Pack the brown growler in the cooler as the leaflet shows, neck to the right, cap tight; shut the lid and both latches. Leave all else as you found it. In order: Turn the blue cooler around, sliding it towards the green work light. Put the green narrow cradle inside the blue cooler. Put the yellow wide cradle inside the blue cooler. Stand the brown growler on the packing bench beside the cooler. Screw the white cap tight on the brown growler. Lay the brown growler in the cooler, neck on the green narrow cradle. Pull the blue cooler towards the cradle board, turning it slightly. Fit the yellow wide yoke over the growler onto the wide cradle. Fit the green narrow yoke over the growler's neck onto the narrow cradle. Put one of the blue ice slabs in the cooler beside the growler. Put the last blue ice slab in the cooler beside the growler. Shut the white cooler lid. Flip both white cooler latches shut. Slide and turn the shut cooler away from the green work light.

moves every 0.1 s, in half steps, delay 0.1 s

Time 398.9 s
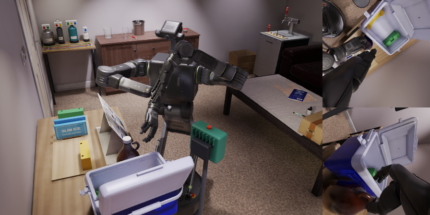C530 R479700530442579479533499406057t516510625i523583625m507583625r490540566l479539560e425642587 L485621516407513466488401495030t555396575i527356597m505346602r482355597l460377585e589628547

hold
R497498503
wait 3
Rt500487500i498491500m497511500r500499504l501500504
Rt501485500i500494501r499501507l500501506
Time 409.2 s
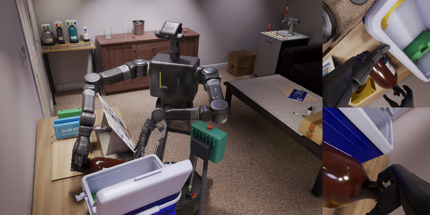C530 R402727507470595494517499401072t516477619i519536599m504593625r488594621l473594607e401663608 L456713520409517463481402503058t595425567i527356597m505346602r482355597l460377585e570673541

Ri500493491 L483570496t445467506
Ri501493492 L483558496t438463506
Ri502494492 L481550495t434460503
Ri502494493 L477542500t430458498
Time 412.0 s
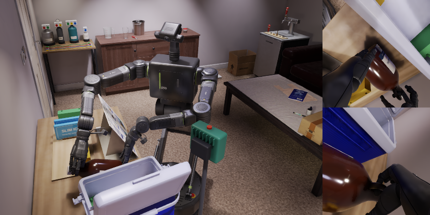C530 R400729504470595495516500401071t516477619i520534598m504593625r488594621l473594607e403663606 L438720514407522469479402492034t556396574i527352591m504343597r482351593l460377585e552675544

R529482501i500494491 L474460498i499514516m500512513
R528478503i498494491 L476452498i500515516m500513515r501514515
R530472503i498494491 L478444499t499500500i500516517m500514515r501515515
R532470504i497494491 L480438499i500517518m500515516r501516516
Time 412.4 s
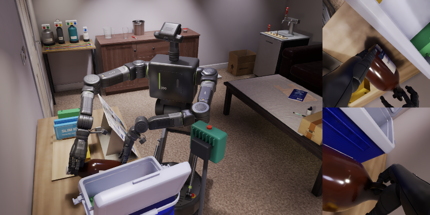C530 R400726503471595495516500401071t516477619i519533596m504593625r488594621l473594607e402662606 L438718514407521469480402493034t556396574i527352592m505343597r482351593l460377585e552674544

R534470504i497494492 L479438501
R532474504 L480442499i499518518m499516516
R532482504i500495493 L478448499i499519518m499517517r500516516
Ri502496495 Lm499517517
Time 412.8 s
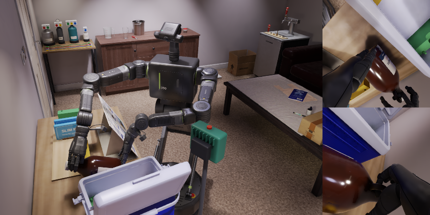C530 R400722503471595495516499401069t516477619i517530593m504593625r488594621l473594607e402660607 L438715514407521469480402493032t556396574i527354593m505344599r482352594l460377585e553672544

Ri502498498 Lm499518517r500517516
Ri502500500 Li499519517r500517517
Ri502501500 Li499520518m499518517r501518517
L475456500r501518517
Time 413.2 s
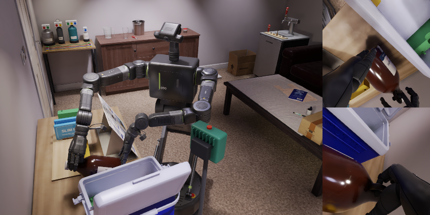C530 R400722503471596495516499401071t516477619i520533597m504593625r488594621l473594607e402660607 L438715514408522469479402493031t556396574i527355595m504346601r482354596l460377585e553672543

R534492502i501497494 L475454500m499518516r501518517
R534488502i499493491 L473450500i499520518
R534480504i498493491 L473442500m499518516r501518516
R534472504500498500500i498493491 L473432500i499520518e485480500
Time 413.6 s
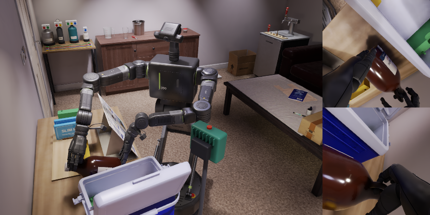C530 R400721503471595495516500401072t516477619i520535599m504593625r488594621l473594607e402659607 L438714514408522469479403493030t556396574i527356596m504347602r482355597l460377585e553671543

R534462504i497494491 L473420500494502517500i499520518
R536454505500498500500i497494491 L474412498
R536448505500498500500i498494491 L474406498492502516500i500521517
R536444503i500494491e506474493 L473404500i500520517
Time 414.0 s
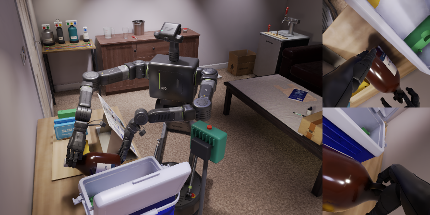C530 R399714503471596495515500401070t516477619i518532595m504593625r488594621l473594607e401656608 L438706514408523470478403493030t556396574i527356596m504347602r482355597l460377585e552666543

R534444502500498500500i501495492e508468492 L473402500492502516500m500517515
R536442503i502497494e508472492 L473402500i499520517r501518516
R536440505500500500500i502499496 L473400500494502517500
R536442505i502500498 L473402501494500517500
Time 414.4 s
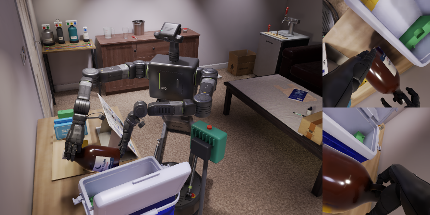C530 R399703503472596495514499401069t516477619i519530593m504593625r488594621l473594607e401651608 L438695513408524470476403495029t556396574i527356597m504347602r482355597l460377585e552659542

R536442503i502500499 L473400501494500517500
R536442503502498500500 L473402500492502516500
R538442503i500495495 L473402500m499516515
R538440503500498500500i498493492 L475404502494502517500
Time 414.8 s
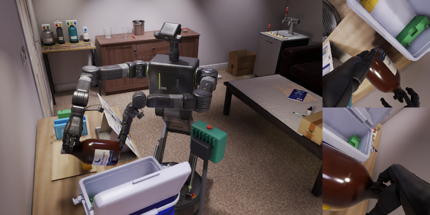C530 R399693504473596497512500401072t516477619i521536599m504593625r488594621l473594607e402647608 L438684513408526471474404495030t556396574i527356596m504347602r482355598l460377585e550653543

R538442503500498500500i498493491 L475408502494502517500i499521518
R538446503500498500500i498493491 L475412502r502518515
R538454503i497494491 L475422502i500522518
R539462501500496500500i497494491e513482489 L475430502493500519500
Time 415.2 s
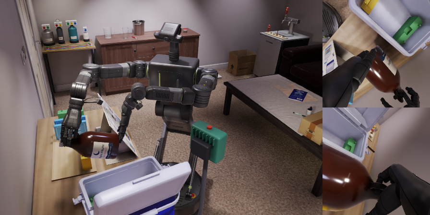C530 R399683504474597497510500401071t516477619i519534598m504593625r488594621l473594607e403644607 L438673513408528472472404496030t556396574i526356596m504346602r482355597l460377585e549648544

R539472501i498494491e513482491 L475440502m500516515
R539480501i501494491 L475448502
R538488503i502496493 L477458502493502519500
Ri502498496 Lm500516514
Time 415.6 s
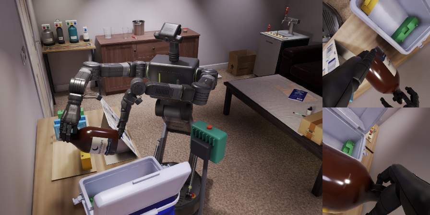C530 R399680504475597497511500401069t516477619i518530593m504593625r488594621l473594607e404642607 L438669513408528472472404496030t556396574i527356596m505346602r483355597l460377585e548646545

Ri502500498 L476462504493500519500
Ri502501499 Lr501519517
Ri502501498 Lm499516514
R541492502500498502500i501498496 L476462504
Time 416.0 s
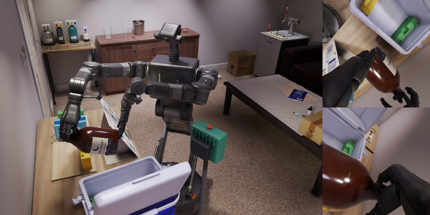C530 R399679504475597497511500401072t516477619i520535598m504593625r488594621l473594607e404642607 L438669513408528472472404496030t556396574i527356596m505347602r483355597l460377585e548646545

R543490502500498500500i499493492 L479460503i498523519
R545488501500498498500i498493492 L483458502492502516500
R548486498500498498500 L488454499490504514500
R550484496501500496500i498493491 L491450496491506512500
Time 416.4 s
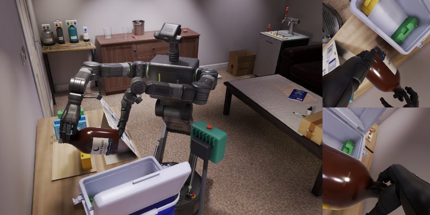C530 R400679504477597498509500400072t516477619i520536599m504593625r488594621l473594607e404641606 L438668513408529472470404497030t556396574i526356596m504347602r482355598l460377585e548645545

R555480495500502494500i497494491 L494446492491506510500
R555480495500502492500i498494491 L494446492490506508500
R552480497500500492500i499494491 L491448496490506508500i500523519
R548482498501500494500i501494492 L487454501491504510500m501515514
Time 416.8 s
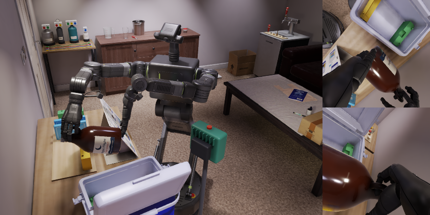C530 R403677502482598500505501400071t516477619i518533596m504593625r488594621l473594607e406641604 L442664510409534475465406500029t556396574i526357597m504347603r482356598l460377585e548642545

R546484499i501494492 L483460502493504513500r503517515
R542486498500498500500i502494493 L481464503
Lm501514513
Ri502495494 Lr502517514
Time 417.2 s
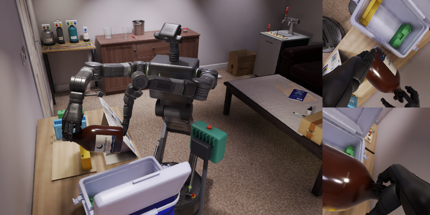C530 R404677502485599501503501400070t516477619i520531595m504593625r488594621l473594607e407641603 L443662509410536476463407502029t556396574i527357597m504348603r482356598l460377585e548641546

Ri501495493 Lr502516514
Ri500495492
Ri498495492
Lm500513512 B502501509
Ri497495492 B507504525
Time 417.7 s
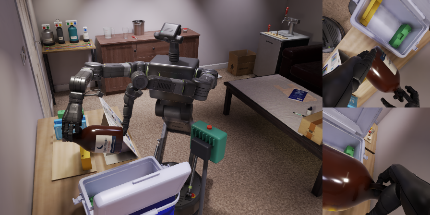C530 R405677502485599501503501400070t516477619i519531596m504593625r488594621l473594607e407641602 L443662509410536476463407502029t556396574i527357597m504347603r482356598l460377585e549641546

Ri498496492 Lm501513512r502515513 B512507544
Ri499498494 Li500522518 B516510557
Ri502500497 Lr503515513 B517511564
Ri502502500 L484470500 B517511562
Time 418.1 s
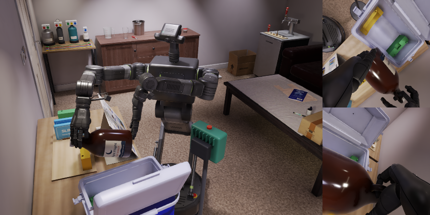C530 R430677478486599499518501402070t516477619i518530594m504593625r488594621l473594607e417641579 L466663491414535462463407496029t556396574i527357597m504347603r483356598l460377585e565641544

Ri502503501 Lm501512511 B514509552
Ri502500499 B510506536
Ri501495494 Li498522518r501515513 B504503517
hold
